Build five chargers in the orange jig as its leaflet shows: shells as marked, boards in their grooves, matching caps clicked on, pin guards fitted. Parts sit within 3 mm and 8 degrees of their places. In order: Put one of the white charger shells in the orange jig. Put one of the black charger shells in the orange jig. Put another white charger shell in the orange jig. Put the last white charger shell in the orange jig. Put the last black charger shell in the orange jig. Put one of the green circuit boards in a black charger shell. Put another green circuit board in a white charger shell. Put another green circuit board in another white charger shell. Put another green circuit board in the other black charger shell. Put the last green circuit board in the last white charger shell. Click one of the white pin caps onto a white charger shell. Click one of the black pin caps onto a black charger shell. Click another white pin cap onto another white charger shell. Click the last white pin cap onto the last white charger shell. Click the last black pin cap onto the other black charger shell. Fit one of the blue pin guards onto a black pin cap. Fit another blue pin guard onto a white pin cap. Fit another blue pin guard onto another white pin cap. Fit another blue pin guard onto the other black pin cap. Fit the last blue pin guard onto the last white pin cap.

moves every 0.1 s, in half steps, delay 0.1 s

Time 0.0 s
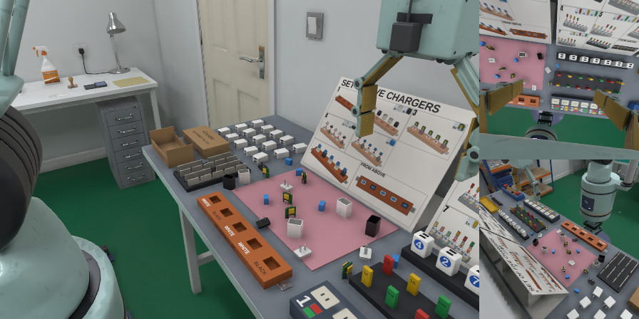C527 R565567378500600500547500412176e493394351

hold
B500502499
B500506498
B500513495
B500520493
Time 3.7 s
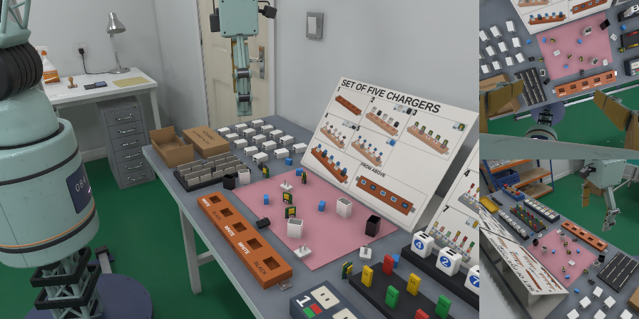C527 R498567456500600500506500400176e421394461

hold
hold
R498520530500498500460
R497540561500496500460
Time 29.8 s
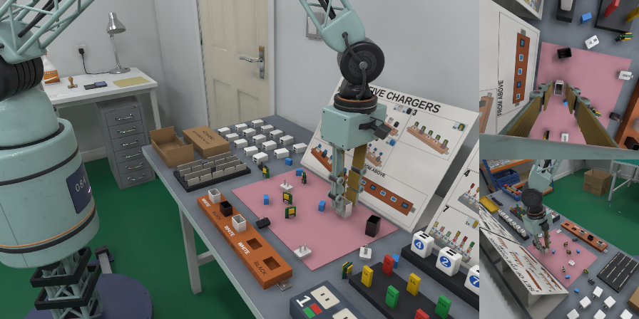C527 R559624432500600500414500449037e484450444

hold
hold
hold
hold
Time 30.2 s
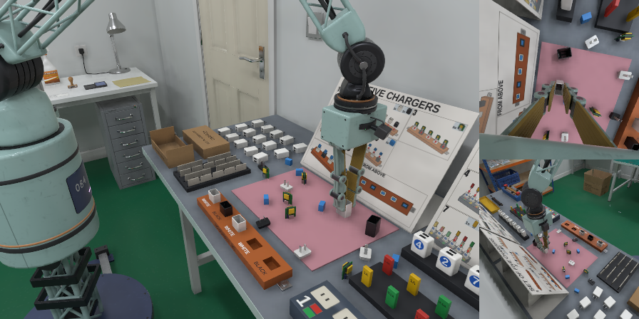C527 R559624432500600500414500449022e484450444

hold
hold
R494462495
R483428490
R452420477
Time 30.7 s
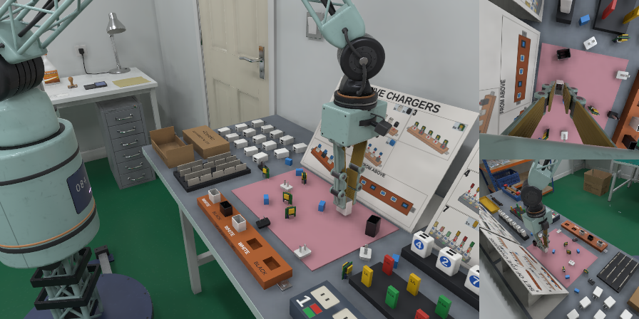C527 R559620431500600500414500449022e483448444

R427448463501502502500
R407476452
R402496449501502504500
R400510448499502504500
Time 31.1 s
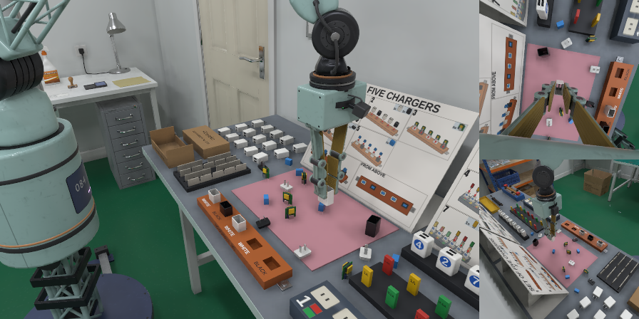C527 R543610423502600500414502449022e471434440

R398510449499502504500
R397508447499502504500
R397510447499502504500
R400514448499502504500
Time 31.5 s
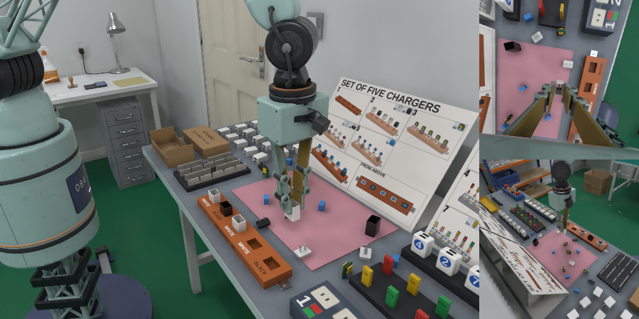C527 R521612412502600500413502451022e462427431

R404518451499502504500
R425530464499502504500
R449538475
R476528488
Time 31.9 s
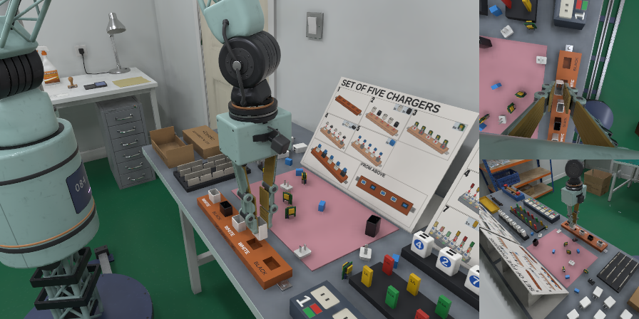C527 R503616402502600501412502452022e456424422

hold
R501500502
hold
hold
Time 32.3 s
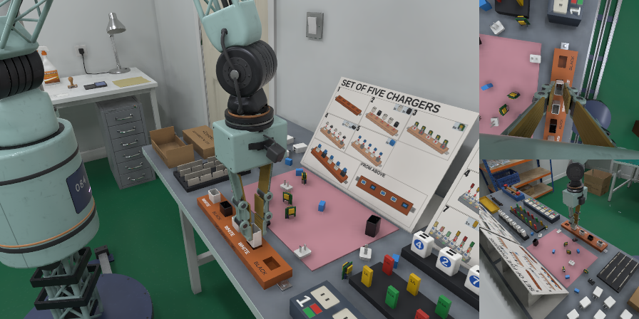C527 R501619401500600500412500452022e458426420

hold
R502502499
R502506499
R500510500
R500512500
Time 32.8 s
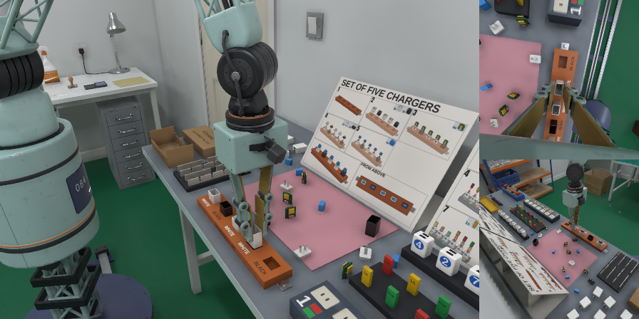C527 R502620401500600500412500452022e458427420

R500508500
R500504500
hold
hold
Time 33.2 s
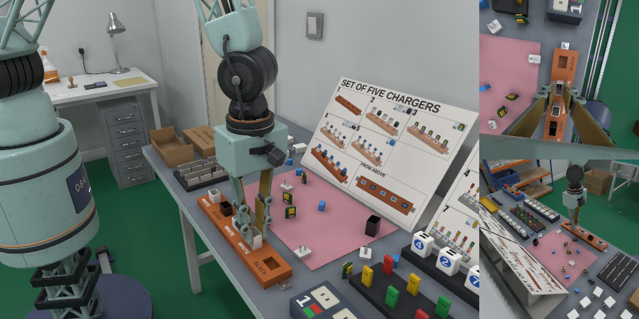C527 R502621401500600500412500452022e459428420

R500510500
R500518500
R500516500
hold
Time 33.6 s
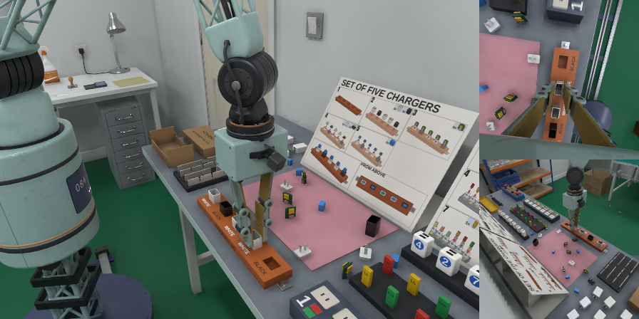C527 R502623401500600500412500452022e460430419

hold
hold
R500502500500500500511
hold
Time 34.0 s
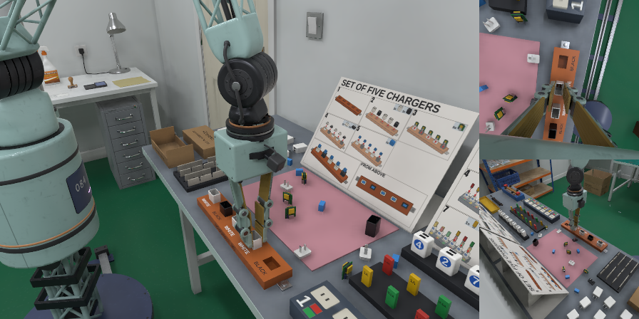C527 R502623401500600500412500452022e461430419

hold
hold
hold
hold
R502462499500498500500
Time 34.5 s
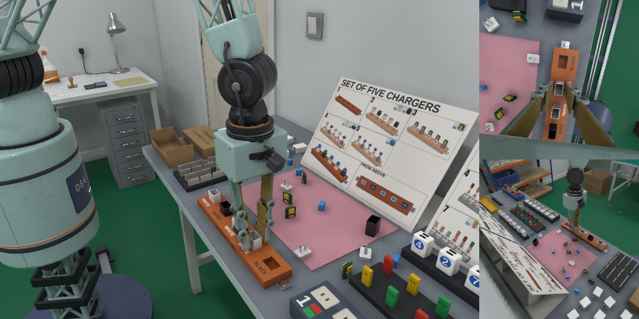C527 R502624401500600500412500452033e461430419

R506424500500494500514
R526404505500488500500
R554420507500486500500
R582452511501486502500
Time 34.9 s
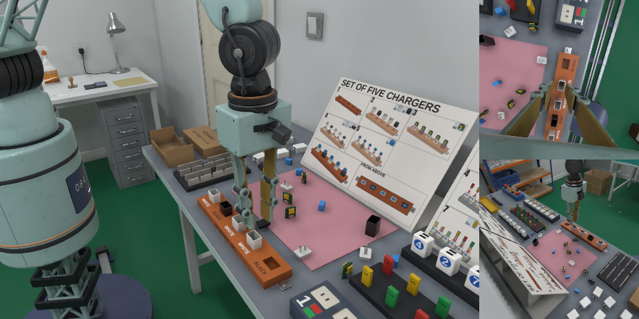C527 R506609402501600500415500447041e453422423

R603484516501486502500
R613508517501486502500
R611512518500486500500
R613512517501486498500
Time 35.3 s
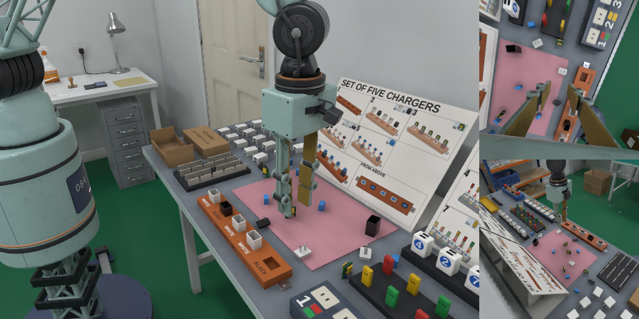C527 R527605405498600500421499438047e459425428

R616514518501486496500
R613516517501486496500
R611516518499486496500
R611524516498486494500
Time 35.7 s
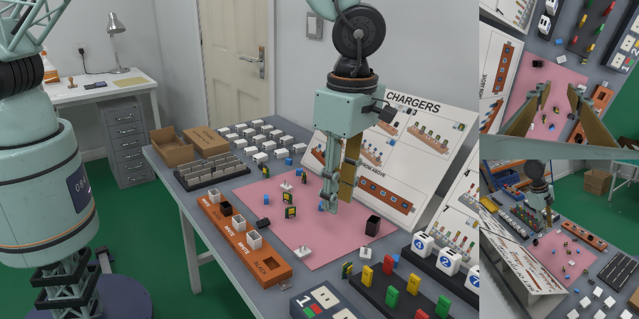C527 R551607409498600500428498431047e472437431

R603534516500486494500
R576548511500488494500
R546556507500492494500
R520538503500496494500
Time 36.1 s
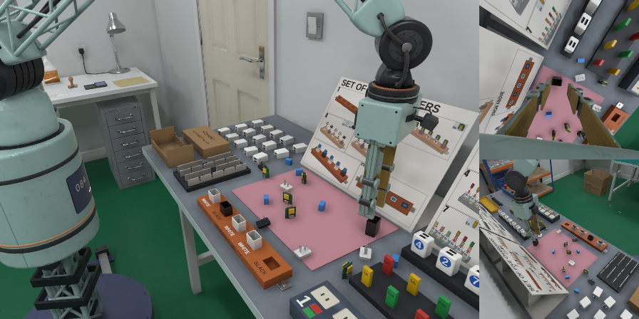C527 R569615412498600500435498424047e484452433

R506514500
hold
hold
hold
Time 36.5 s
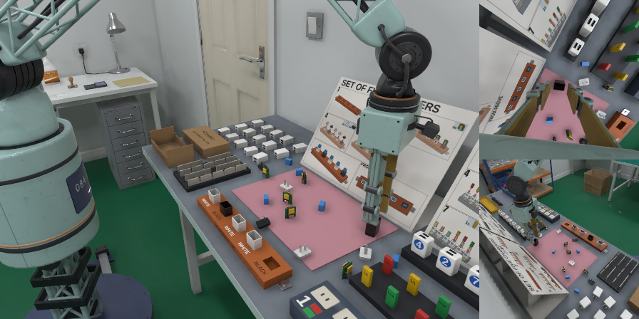C527 R571618413500600500436500423047e486455433

hold
R498514501500502500500
R498528501
R500532500500502500500
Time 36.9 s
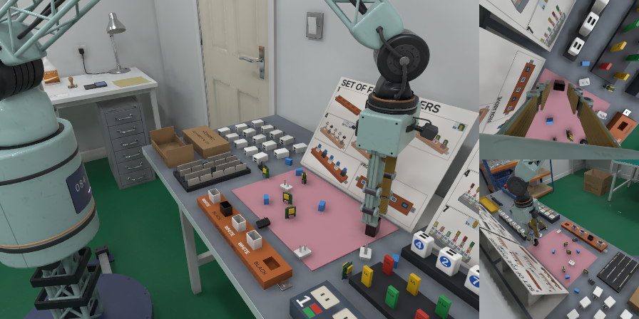C527 R571620413500600500435500424047e486455433

R500524500
R500512500
hold
hold
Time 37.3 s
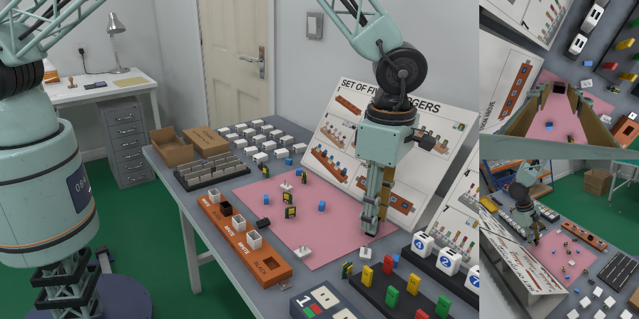C527 R571624413500600500435500424047e488459433

R500498500500500500460
R500500500500500500460
R500500500500500500460
R500500500500500500463
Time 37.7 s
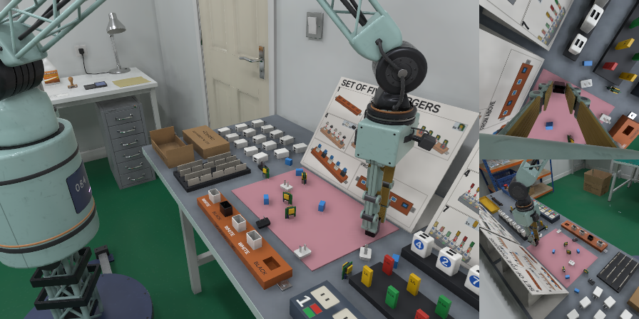C527 R571624413500600500435500424033e488458433

hold
hold
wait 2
R500462500500490500500
R498424499500478500500
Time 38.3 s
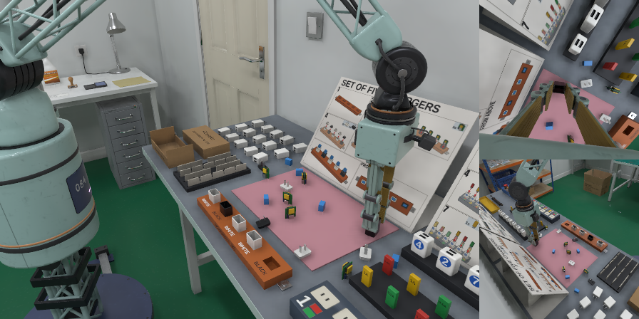C527 R571624413500600500435500424032e488458433

R493394498500468500500
R486400494501464502500
R458416483501462504500
R431438470501460502500
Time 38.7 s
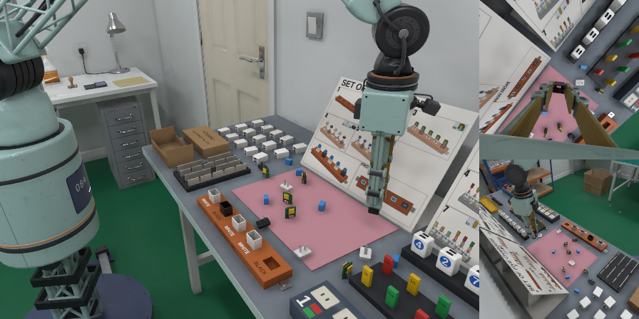C527 R569605412501600500452500412032e480446434

R410472462501460502500
R402498458501460504500
R398512457499462504500
R398512457499462504500
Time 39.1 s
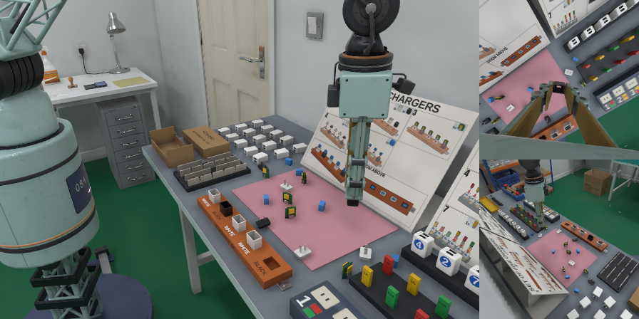C527 R552598404502600500481500402032e468433430

R397510459499460504500
R400512456499460504500
R400516458499462504500
R402524458499462504500
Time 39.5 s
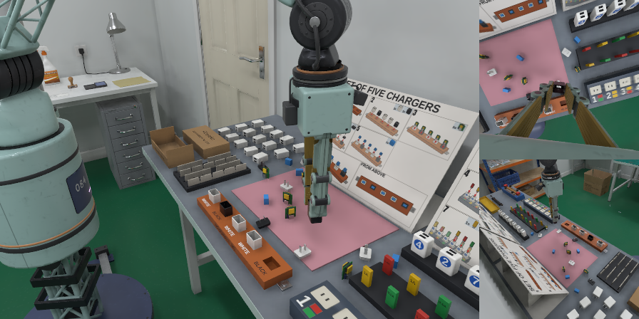C527 R530600395502600500510500401032e458426423

R415548464499462504500
R433570471499462504500
R462576484499468504500
R484564494499478502500
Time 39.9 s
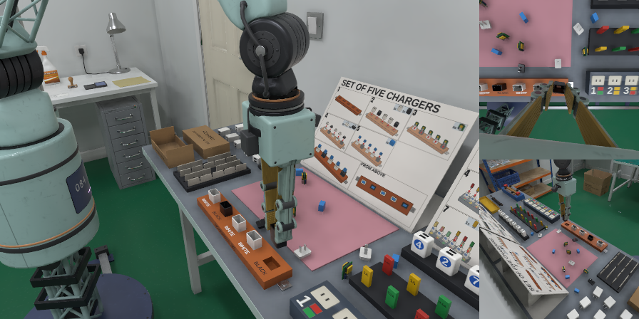C527 R512610387501600501538500408032e454426414

R496536499496490501500
hold
R500498500
R500500500500500500500
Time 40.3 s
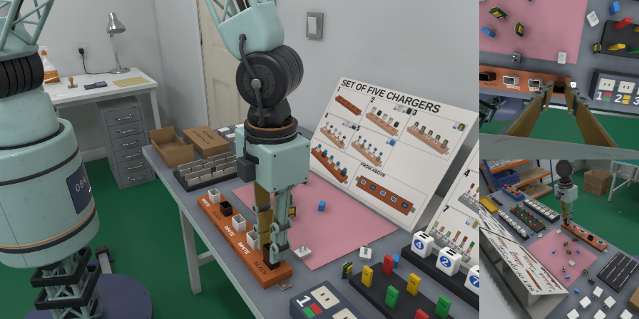C527 R510619386500600500548500412032e459431412

hold
hold
R500502500
R500504500
